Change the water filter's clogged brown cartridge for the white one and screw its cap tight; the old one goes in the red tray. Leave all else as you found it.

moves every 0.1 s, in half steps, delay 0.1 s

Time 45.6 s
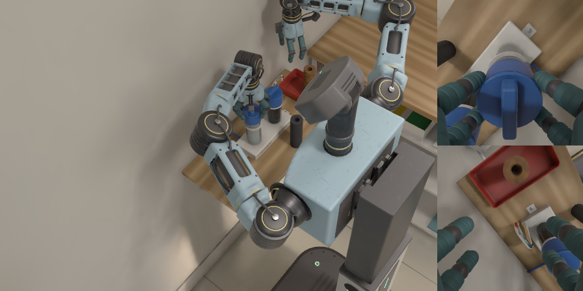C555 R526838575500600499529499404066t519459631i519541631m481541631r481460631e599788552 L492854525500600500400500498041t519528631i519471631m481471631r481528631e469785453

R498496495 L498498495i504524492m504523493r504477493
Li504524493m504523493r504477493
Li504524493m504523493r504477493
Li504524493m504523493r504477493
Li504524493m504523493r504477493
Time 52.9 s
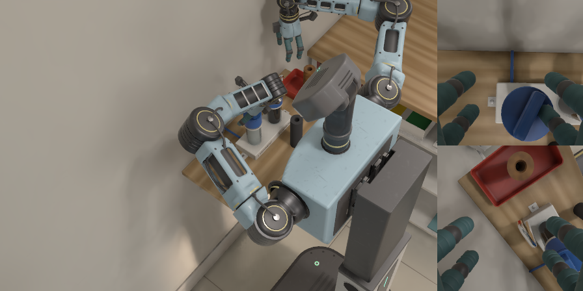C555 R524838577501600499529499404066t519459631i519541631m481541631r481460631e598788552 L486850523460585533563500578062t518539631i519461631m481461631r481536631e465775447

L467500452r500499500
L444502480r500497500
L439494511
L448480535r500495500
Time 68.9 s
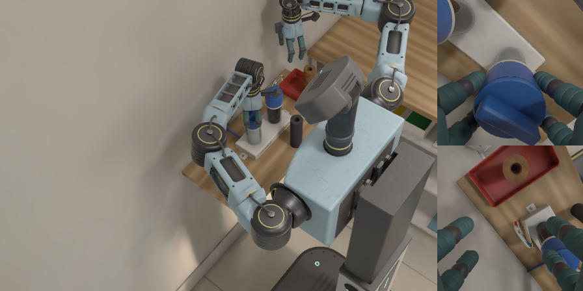C555 R526838575500600499529499404066t519459631i519541631m481541631r481460631e598788552 L492861525500600500501500400041t519528630i519471631m481471631r481528631e467796453

hold
hold
hold
L499496497500496500500t499482495i501529490m501529490r501471490
L499494497500488500500t500494499i500510498m500510498r500490498
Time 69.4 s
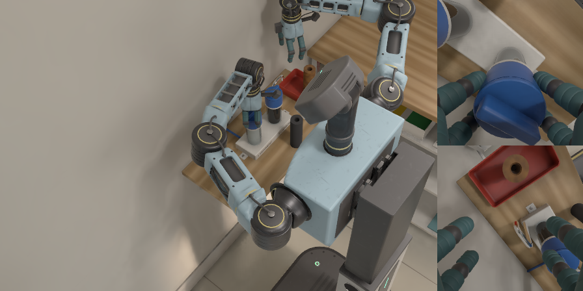C555 R526838575500600500529499404066t519459631i519541631m481541631r481460631e598788552 L492861525500600500497500400041t519528630i519471631m481471631r481528631e467796453

L499494497500470500500t500501500i500499500m500499500r500501500
L499494497500446500500t500503500i500497500m500497500r500503500
L500496496500410500500t500504500i500496500m500496500r500504500
L500496496502378501500
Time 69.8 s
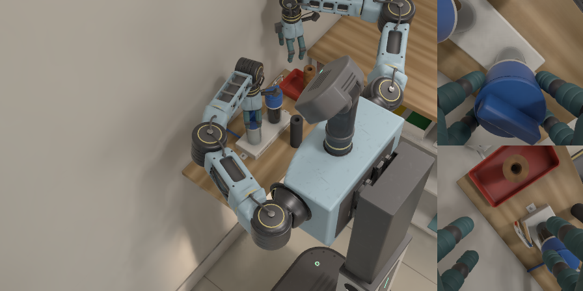C555 R526838575500600499529499404066t519459631i519541631m481541631r481460631e598788552 L492861525500600500510500400045t519531631i519469631m481469631r481531631e467796453

L502498497502356501500i500497500
L502498497500346500500m500498500
L502500497501342498500t500501500r500501500
L502500497501342498500r500501500
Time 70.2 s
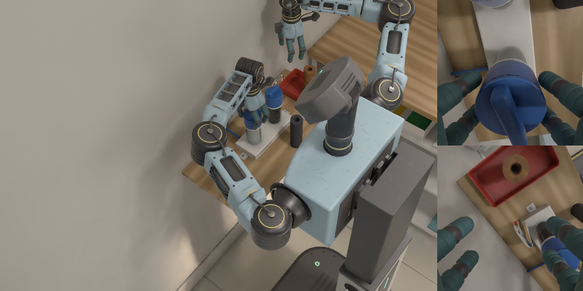C555 R526838575500600500529499404066t519459631i519541631m481541631r481460631e598788552 L492861525499600500564501424051t519533631i519466631m481467631r481533631e467795453

L500500496500342500500
L500498496500344500500r500501500
L499498497500356500500
L499498497500378500500e507488504
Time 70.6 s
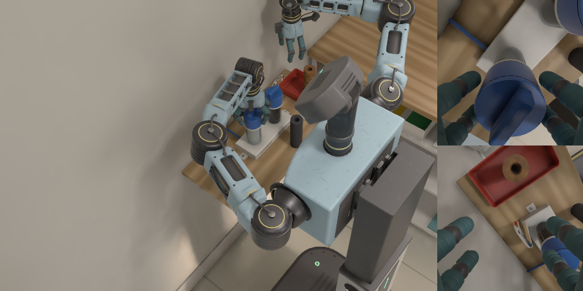C555 R526838575500600500529499404066t519459631i519541631m481541631r481460631e598788552 L492861525500600500599500510052t519534631i519466631m481466631r481534631e467794453

L499498497500416500500
hold
hold
hold
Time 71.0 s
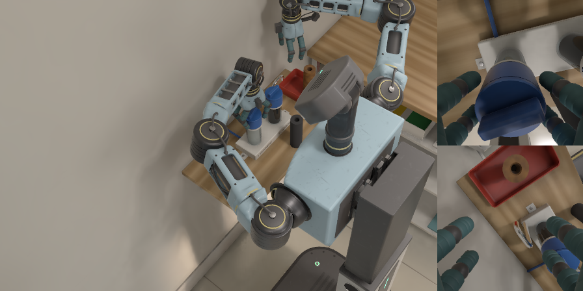C555 R526838575500600499529499404066t519459631i519541631m481541631r481460631e598788552 L492861525500600500580500560052t519534631i519466631m481466631r481534631e467793453

hold
hold
L502500497502504501500t499495500i500505500m500505500r500495500
L503500495502508501500
L502500497502514501500i500505500
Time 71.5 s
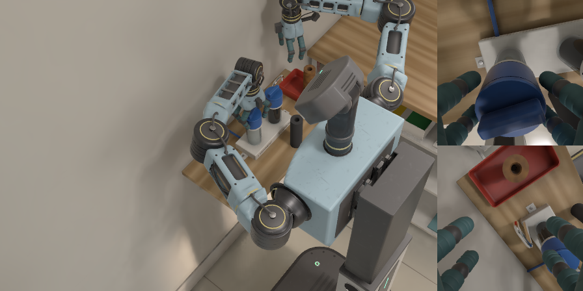C555 R526838575500600500529499404066t519459631i519541631m481541631r481460631e598788552 L492861525500600500578500562052t519534631i519466631m481466631r481534631e467793453

L502500497500520500500t500501500i500501500m500505500r500495500
L502500497500524500500t500495500i500509499m500508499r500492499
L502500497500526500500t500485497i500524494m500523494r500477494
L502500497500526500500t500475492i500537486m500536486r500465486
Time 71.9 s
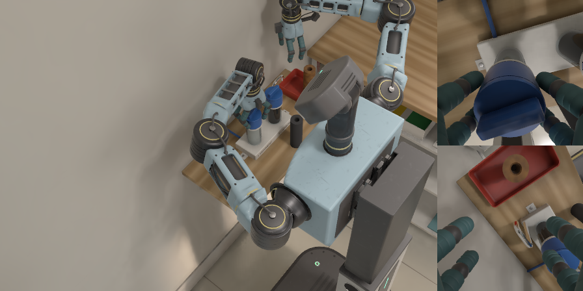C555 R526838575500600500529499404066t519459631i519541631m481541631r481460631e598788552 L492861525500600500584500554046t519531631i519468631m481469631r481530631e467793453

L500500496500526500500t500475491i500539483m500538483r500462483
L500498496500524500500r500464484
L500498496500524500500
L500498496500524500500
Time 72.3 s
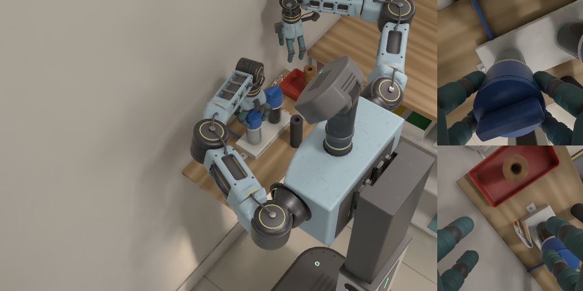C555 R526838575500600499529499404066t519459631i519541631m481541631r481460631e598788552 L492861525500600500591500542041t519528630i519471631m481471631r481528631e467793453

L500498496500526500500
L500498496500526500500
L500498496500526500500
L502498497500528500500
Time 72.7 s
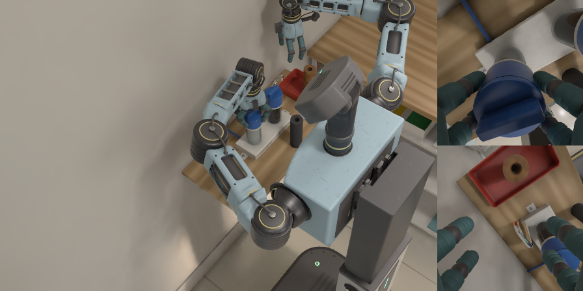C555 R526838575500600499529499404066t519459631i519541631m481541631r481460631e598788552 L492861525499600500596501529041t519528630i519471631m481472631r481528631e467793453

L502498497501532498500
L502498497501534498500
L499498497500534500500
L501498498500534500500
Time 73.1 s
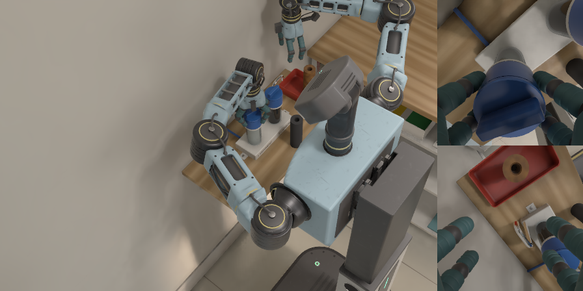C555 R526838575500600499529499404066t519459631i519541631m481541631r481460631e598788552 L492861525500600500599500516041t519527630i519471631m481472631r481528631e467794453

L502498497502534501500
L502498497502534501500
L499498497500536500500
L501498498500536500500
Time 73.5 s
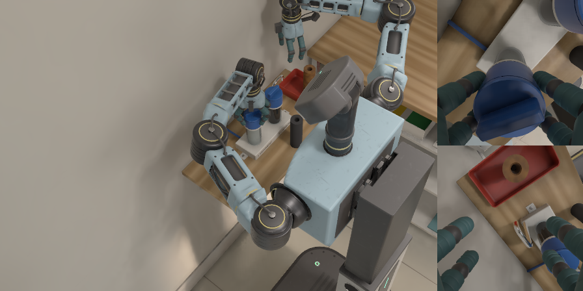C555 R526837575500600500529499404066t519459631i519541631m481541631r481460631e598788552 L492861525499600500600501494040t519527630i519471631m481471631r481528631e467794453

L501498498500536500500
L501498498500534500500
L501498498500534500500
L501498498500534500500
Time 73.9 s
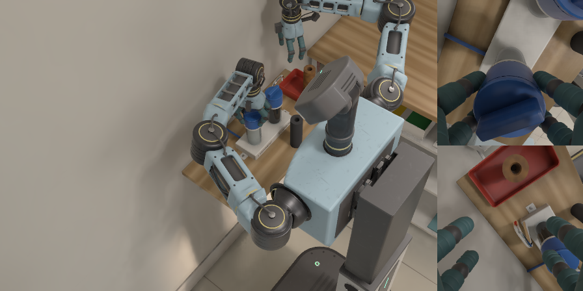C555 R526837575500600500529500404066t519459631i519541631m481541631r481460631e598788552 L492861525499600500597501477040t519527630i519471631m481471631r481528631e467794453

L502498497500534500500
L502498497500534500500
L501498498500536500500
L501498498500536500500
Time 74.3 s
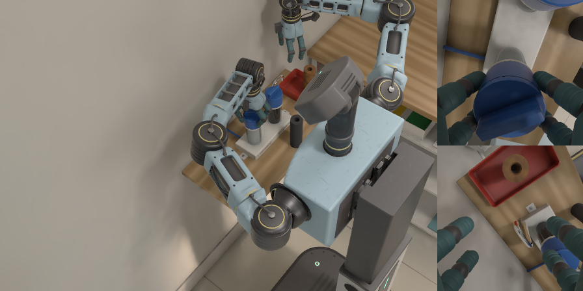C555 R526837575500600500529499404066t519459631i519541631m481541631r481460631e598788552 L492861524499600500591501460040t519527630i519471631m481471631r481528631e467795453

L501498498500536500500
L502498497500534500500
L502498497500534500500
L501498498500534500500
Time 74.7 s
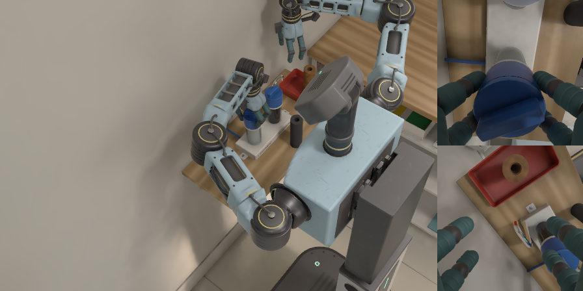C555 R526837575500600500529500404066t519459631i519541631m481541631r481460631e598788552 L492861524499600500581501441040t519527630i519471631m481471631r481528631e467795453

L501498498500534500500
L502498497500536500500
L502498497500536500500
L501498498500536500500t499477492i501538483m501537483r501464484
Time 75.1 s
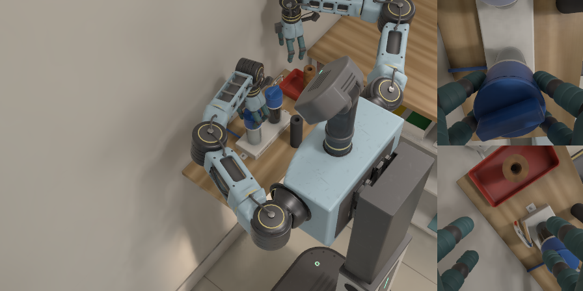C555 R526837575500600500529500404066t519459631i519541631m481541631r481460631e598788552 L492861524499600500568501427040t519527630i519471631m481472631r481528631e467795453

L501496498500534500500i501538483m501537483r501464484
L502496497500534500500i501538483m501537483r501464484
L502496497500534500500i501538483m501537483r501464484
L502496497500534500500i501538483m501537483r501464484
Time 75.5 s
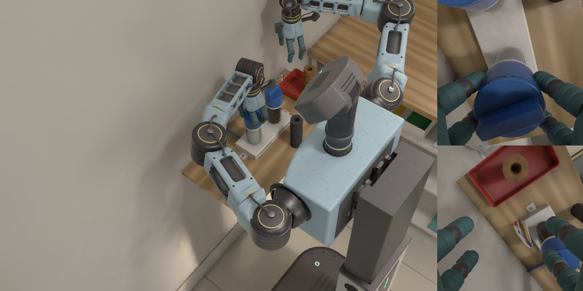C555 R526838575500600500529499404066t519459631i519541631m481541631r481460631e599788552 L492861524499600500554500416040t519527630i519471631m481472631r481528631e467796453

L502496497500534500500i501538483m501537483r501464484
L502496497500536500500i501538483m501537483r502464484
L502496497500536500500i502538483m502537483r502464484
L502496497500536500500i502538483m502537483r502464484
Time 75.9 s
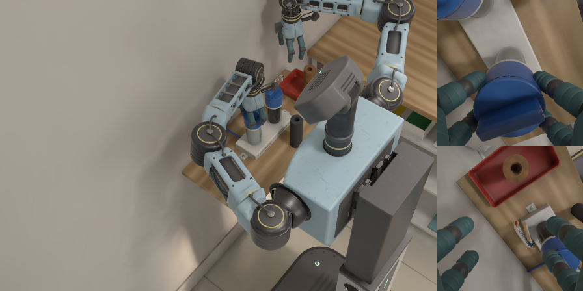C555 R526838575500600499529499404066t519459631i519541631m481541631r481460631e599788552 L492861524499600500536500407040t519527630i519471631m481472631r481528631e467796453

L502496497500534500500i502538483m502537483r502464484
L502496497500534500500i502538483m502537483r502464484
L502496497500534500500i502538483m502537483r502464484
L502496497500534500500i502538483m502537483r502464484
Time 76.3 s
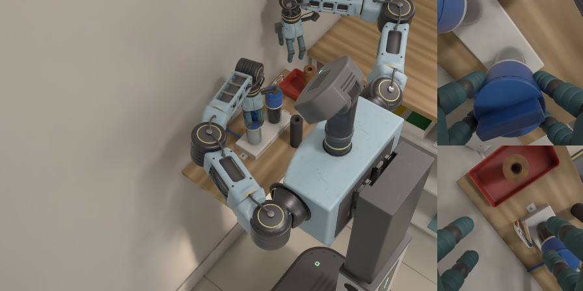C555 R526838575500600499529499404066t519459631i519541631m481541631r481460631e599788552 L492861524500600500517500401040t519527630i519471631m481472631r481528631e466796453

L502496497500534500500i502538483m502537483r502464484
L502496497500524500500i502538483m502537483r502464484
L502496497500514500500i502538483m502537483r502464484
Li502538483m502537483r502464484
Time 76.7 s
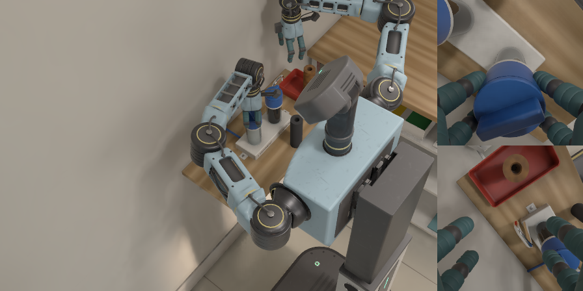C555 R526838575500600499529499404066t519459631i519541631m481541631r481460631e599788552 L492861525500600500501500400040t519527630i519471631m481472631r481528631e466796453

Li502538483m502537483r502464484
Li502538483m502537483r502464484
Li502538483m502537483r502464484
Lt499482495i502530489m502529489r502472490
L502496497500496500500t500494499i501511498m501510498r501490498
L502494497500490500500t500501500i500499500m500499500r500501500
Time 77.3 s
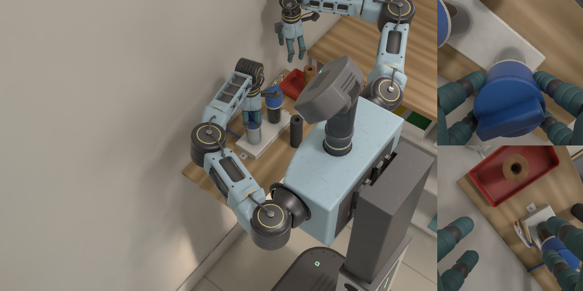C555 R526838575500600499529499404066t519459631i519541631m481541631r481460631e599788552 L492861525500600500497500400041t519528630i519471631m481471631r481528631e466796453

L502494497500470500500t500503500i500497500m500497500r500503500
L502496497500446500500t500504500i500496500m500496500r500504500
L502496497500410500500
L500498496500378500500m500498500
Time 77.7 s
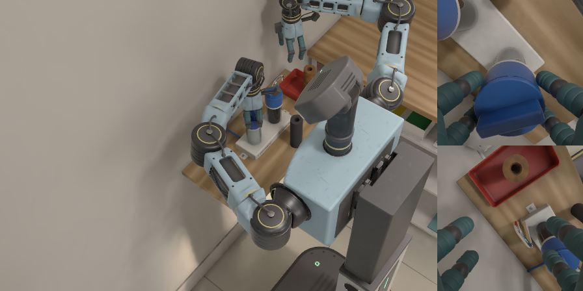C555 R526837575500600500529499404066t519459631i519541631m481541631r481460631e599788552 L493861525500600500515500401048t520532630i519467631m481467631r481532631e467796453

L499500497502356501500
L499500497502348501500
L499498497502344501500r500501500
L502498497501342498500t499501500
